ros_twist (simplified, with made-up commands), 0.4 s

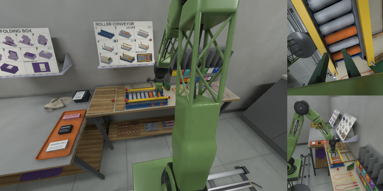R 629 -18 90, 3 4 -100, 99 -12 3, 39. Base. Camera 23 183 627, 74 -11 -66, -15 -99 0

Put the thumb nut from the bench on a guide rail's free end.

twist: {linear: {x: 0.029, y: -0.154, z: -0.024}, angular: {x: -0.05, y: 0.02, z: 0.65}}
gripper: {position: 0.039}
cmd_vel: {linear: {x: 0.000, y: 0.000}, angular: {z: 0.000}}
